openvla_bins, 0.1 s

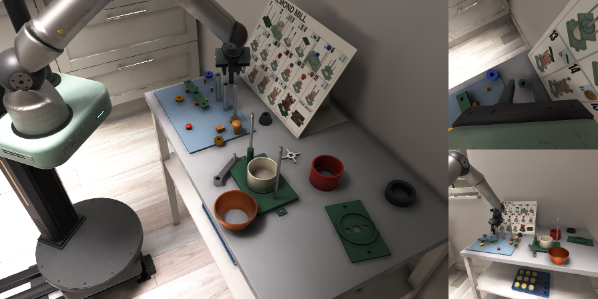R 25 -271 1338, -2 26 96, 100 -5 4, 36. Camera 806, -1 -71 -71

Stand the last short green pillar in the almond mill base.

128 128 128 128 128 128 0
